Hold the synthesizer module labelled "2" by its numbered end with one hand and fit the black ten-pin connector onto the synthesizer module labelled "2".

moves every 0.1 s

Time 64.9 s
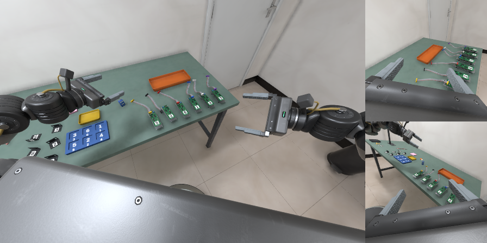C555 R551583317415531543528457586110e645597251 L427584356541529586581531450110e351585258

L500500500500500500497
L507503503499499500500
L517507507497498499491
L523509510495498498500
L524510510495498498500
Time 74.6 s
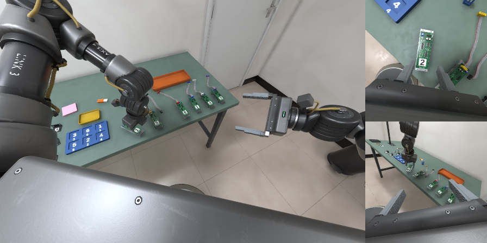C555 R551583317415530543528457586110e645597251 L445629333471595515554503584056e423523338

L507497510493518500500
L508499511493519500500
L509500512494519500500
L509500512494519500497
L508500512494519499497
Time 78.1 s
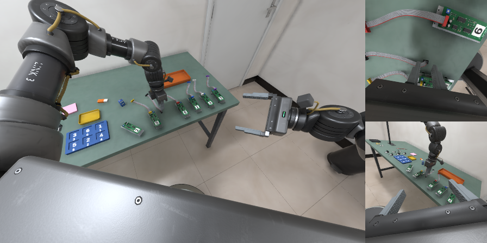C555 R551583317415531543528457586110e645597251 L471633368500600500551500414028e426532340

L501504501
L501509501
L501515500500501500500
L501517500
L501518500
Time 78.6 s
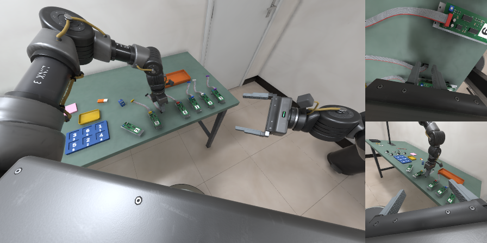C555 R551583317415531543528457586110e645597251 L471639368500600499551500414028e427536341

L500516500
L500513500
L500509500
L500505500
hold
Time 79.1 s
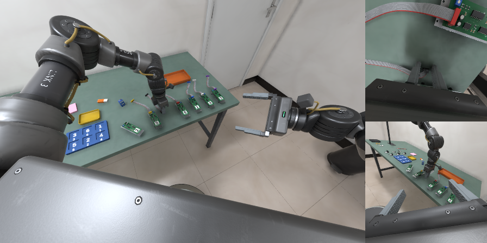C555 R551583317415531543528457586110e645597251 L471644368500600500550500414028e428540342

hold
L500500499500500500472
hold
hold
L500500500
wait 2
L500493500
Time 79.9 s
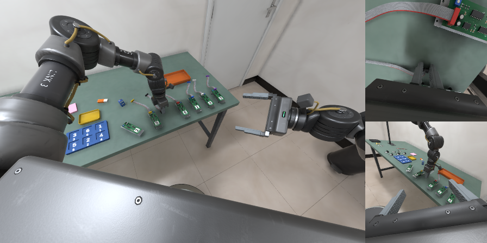C555 R551583317415531543528457586110e645597251 L471644368500600500550500414017e428540342

L500481500
L499464501500497500500
L497451502500492500500
L495445503500486500500
L495447503500482500500e492466490
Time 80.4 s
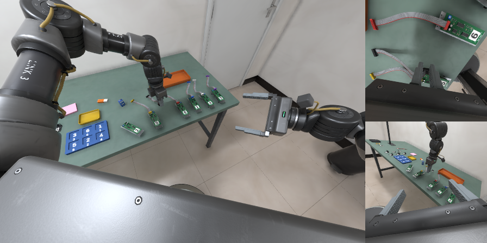C555 R551583317415530543528457586110e645597251 L470629368500600500557500418017e424528339

L495448503500481500500
L494448503499480500500
L495450503499480500500
L496455503500480500500
L498463502500480500500
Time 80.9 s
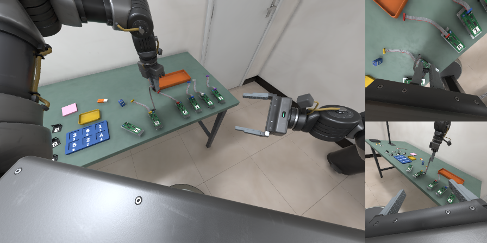C555 R551583317415530543528457586110e645597251 L468602370501600500581500442017e420514334

L500472501499480499500e503481492
L501480500498480499500e503484493
L503487499498480498500e500491496
L504493498499480498500
L504496498499480497500
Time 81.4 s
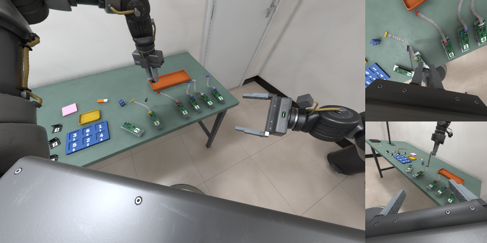C555 R551583317415530543528457586110e645597250 L468591370503600499597497475017e420508331

L504498498499480497500
L505498498498480497500e498498498
L505498497498481498500e500495497
L506497497498481498500e499498498
L506498497498480498500e496503501
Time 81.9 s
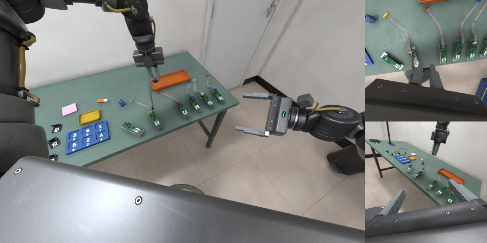C555 R551583317415530543529457586110e645597251 L471589369508600498599492513017e419508330

L505498498497480497500e496504501
L504498498497480497500
L504498498497481498500
R495499504499500501490 L505498497497481498500
R486499512497499502500 L505498498497480498500
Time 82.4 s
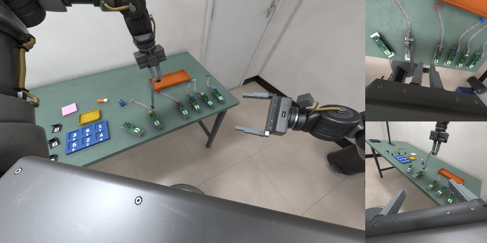C555 R551582317415531543529457586110e645597252 L474588368513599497589490544017e417510331

R475499523494498503473 L505498498496480498500e497501500
R465498532492497504500 L504498499496480498500e498500500
R460498537490496505480 L505498498496481498500e497502500
R458497538490496506500 L505498497496481498500e495504500
R458497538490497505480 L505498497496481498500
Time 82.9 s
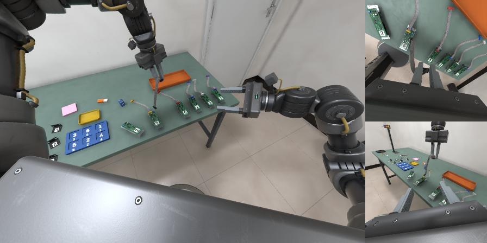C555 R534582333410529534526473593066e629599275 L476587366518598496565491575017e415511331

R458497538490497505500 L505497497496480498500
R458497538489497504479 L505498497495480498500e497501500
R458497539489497504500 L505498498495481498500e497500499
R458498537489497504494 L504498498495482498500
R458500535490497504500 L504497498495483498500
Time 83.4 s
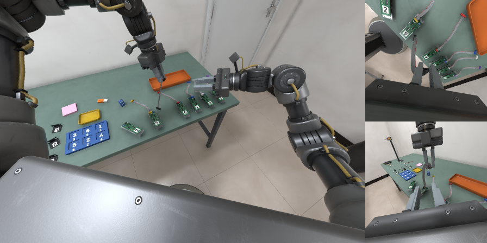C555 R512580352406527522521493598029e608595296 L479586365523597495536496593017e414512331

R457502529492498503500 L504498498496486498500
R457506521 L503499498497489499500
R462508513 L502499498498493499500
R471507508
R483505504
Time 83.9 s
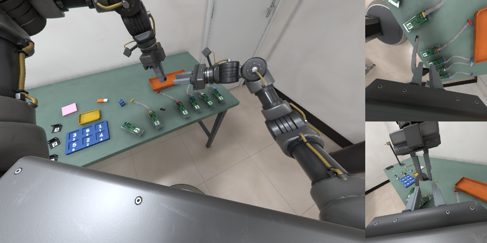C555 R492583362405526518519500598029e591591305 L480585365526596495519500598017e412514331

R493502502
hold
R500500500
hold
hold
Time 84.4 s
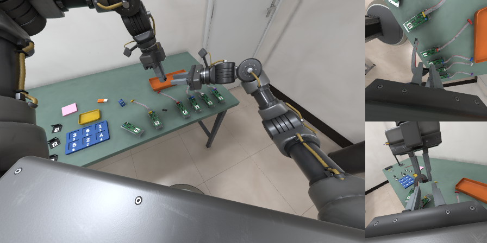C555 R490584363405526519519500598029e589591306 L480585365526596495519500598017e412514331

hold
hold
hold
L500500500
hold
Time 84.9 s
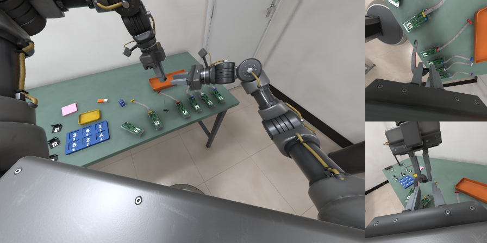C555 R490584363405526519519500598029e589591306 L480585365526596495519500598017e412514331

hold
hold
hold
hold
hold
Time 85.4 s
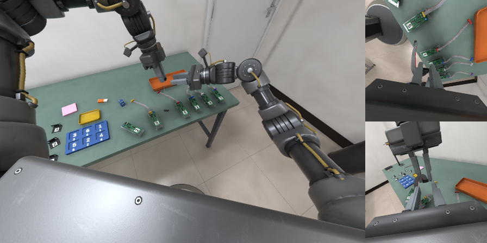C555 R490584363405526519519500598029e590591306 L480585365526596495519500598017e412514331

hold
R496501500
R492502501
R487504502
R485504503
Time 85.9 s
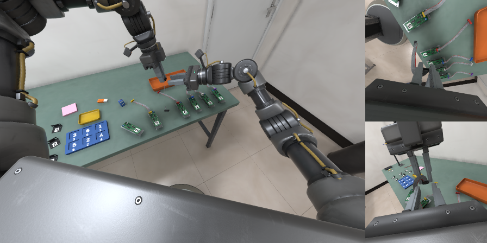C555 R486585364405526519519500598029e587591306 L480585365526596495519500598017e412514332

R486503503
R490502502
Re493503500
hold
hold
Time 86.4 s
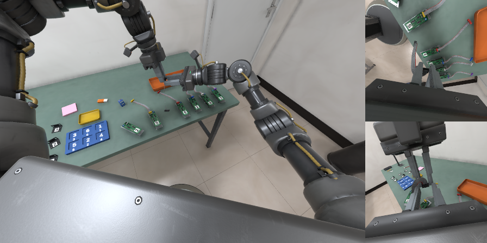C555 R483586364405526519519500598029e583592307 L480585365526596495519500598017e412514331

R500500500500500500471
hold
hold
hold
hold
hold
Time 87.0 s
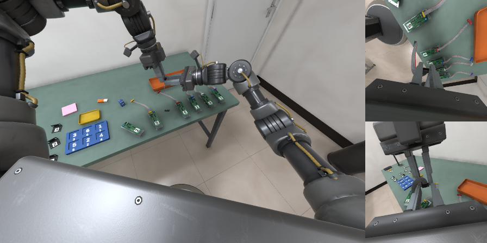C555 R483586364405526519519500598024e583592307 L480585365526596495519500598017e412514331

hold
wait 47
R500499500500500500510
R500499500500500500506
hold
hold
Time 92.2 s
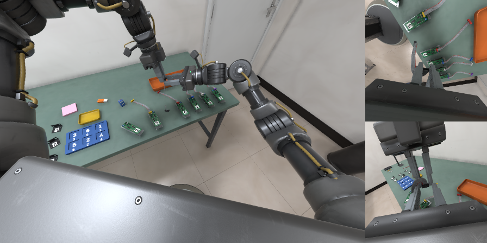C555 R483586364405526519519500598030e583592307 L480585365526596495519500598017e412514331

hold
R501501500
R501502500500500500470
hold
hold
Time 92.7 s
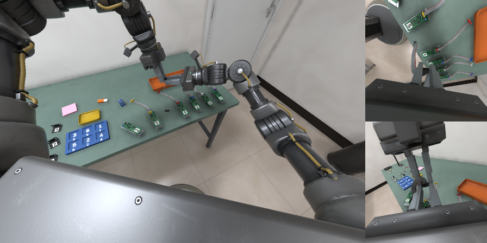C555 R483586364405526518519500598017e583592307 L480586365526596495519500598017e412514332

hold
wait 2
L500499500500500500510
L500499500500500500507
hold
hold
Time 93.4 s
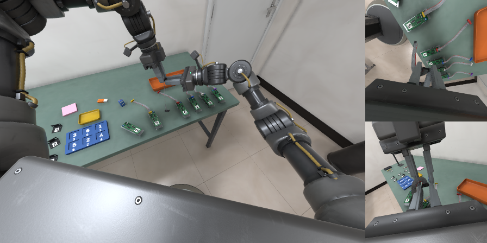C555 R483586364405526519519500598017e583592307 L480585365526596495519500598024e412514331

R500499499501500502500 L500500500500500498500
R500499499501500504500 L499501500499500493500
R500500500501500507500 L498501500497500488500
R498501500501500509500 L497501500496500484500
R498501500502500510500 L498501500496500482500
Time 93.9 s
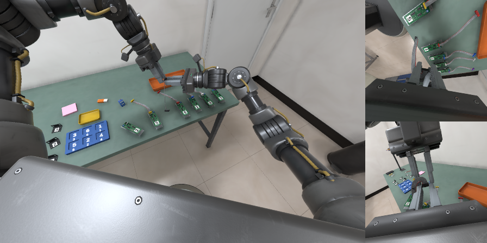C555 R483586364403518519519500598017e583597304 L480586365540591492519501598024e404520331

R499500500502500510500 L499500500497500481500
R500500500502500510500 L500499500497500481500
R500500500502500511500 L501499500496500481500
R499500500502500511500 L501499500496500481500
R499500500502500510500 L502499500496500482500
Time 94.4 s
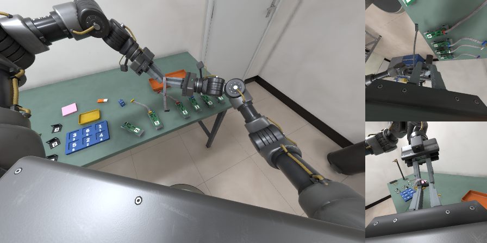C555 R483586364402497519519500598017e581605300 L480586365569571486519500598024e389534327

R499500500502500510500 L502499499496500482500e480526492
R500500500502500510500 L503499499496500481500
R500500500502500510500 L503499499497499483500
R499500500502500508500 L502500500498499486500
R499500500501500506500 L502500499498500489500
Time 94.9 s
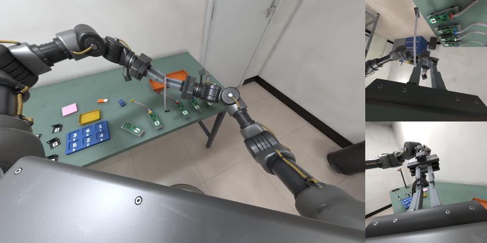C555 R482587365403482519519500598017e578610296 L481586365585550484519500598024e381547323

L502500499499500493500
R501500499500500502500 L502499500499500497500
hold
hold
hold
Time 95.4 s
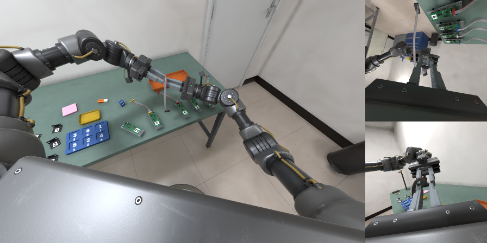C555 R482587364404479519519501598017e577611295 L482586365588544483519500598024e380550323

L500501499500500500476
hold
hold
hold
hold
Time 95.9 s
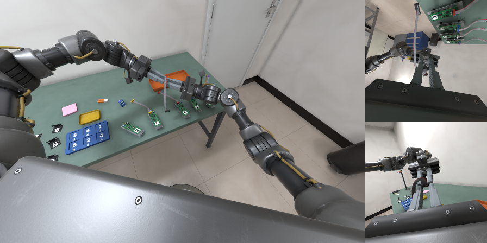C555 R482587364404479519519501598017e577611295 L482586365588544482519500598017e380550322

hold
R500500500500500500512
hold
hold
hold
R502500499 L494498500
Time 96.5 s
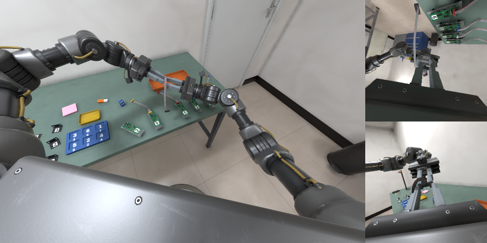C555 R482587365404479519519501598029e577611295 L482586365588544483519500598016e380550322

R506501499 L482496501
R511502498 L471495499501500502500
R515503497 L465496496501501505500
R514502496 L464498492502501510500e488477486
R512502497 L463499490502501515500e490473488
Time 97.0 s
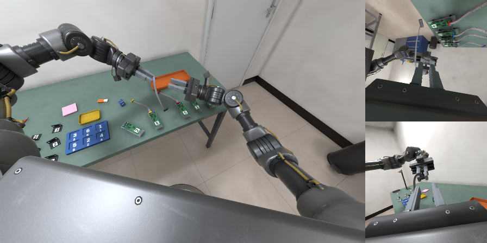C555 R487588364404479519519501598029e582612294 L470584364586548483519500598016e374545317

R507501498 L461500487504503518500e492472489
R503500499 L459501484506505519500e494473489
L458502482508507519500e492475487
L458502481509508519500e493478487
L459502480508508518500e494479487
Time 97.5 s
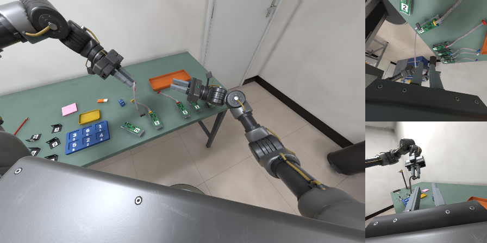C555 R490588363404479519519501598029e583613293 L447584355564575485528496596016e370532310

L459502479507508519500e494477485
R498503496500501498503 L460502479507509519500e496474485
R493509489498502494500 L462501479507509519500e498473485
R488517481497503490508 L466501481506509519500e501472487
R483524474496504486500 L471501484506509519500e506472491
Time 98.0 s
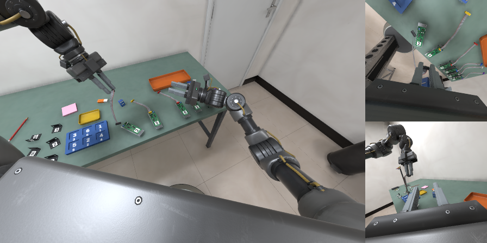C555 R487592359403487521521501598037e583615290 L427586345535593488543495590016e367520302

R480527469495505484506 L480501489506513514500e507478496
R479529467494505484500 L490501495506520506500
R480529468494505484505e494513487 L497500499507530500500
R479530468494505483500 L499500500509541496500
R480528468495505483506 L500500500511547495500
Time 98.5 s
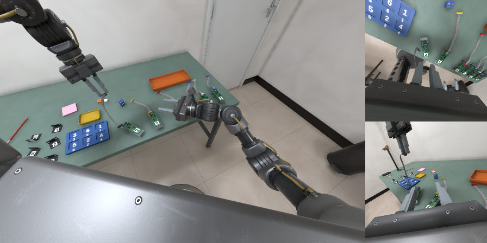C555 R477606343406517530531503595048e581622283 L422586342522597489577490563016e369514301

R481528467495505483500 L501500500511549494500e501496498
R481528467494505483504 L501499500511549494500
R481528467494506483500 L500499500511549495500
R481528470495506484500 L500500500512549495500
R480529474495505484500e470499503 L500500500511550494500e501496499
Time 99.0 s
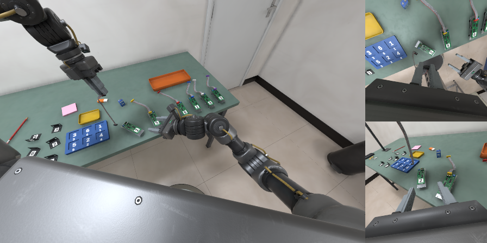C555 R468619328417543535540502592058e573624283 L422585342522597489597477488016e369513300

R477527484496504487500e469499501 L500500500511550494500
R473525496 L500500500511549495500
R475522505 L500500500511549495500
R480517508 L501500500511549494500
R487510506 L501499500511550494500e501496498
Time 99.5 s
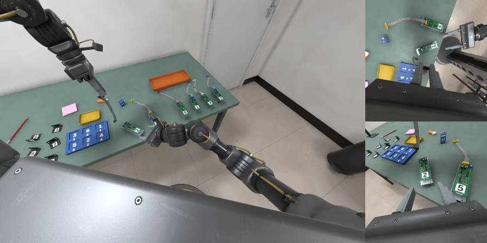C555 R456632324426556537544500590058e561625282 L422586342522597489549480415017e370512300

R494504503 L500500499511550494500
L500499499511547495500
L501500500509540496500
L500500500507532497500e502495499
L500500500505522497500
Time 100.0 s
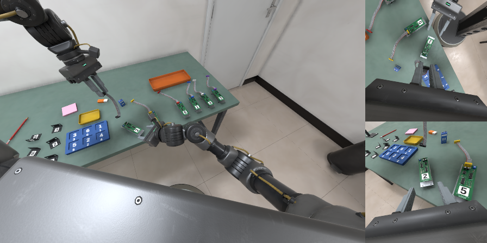C555 R453634325426556537544500590058e560625282 L422586342521597489466497406017e371510299

L500499500503512498500
L500499500501505499500
L500500500
hold
hold
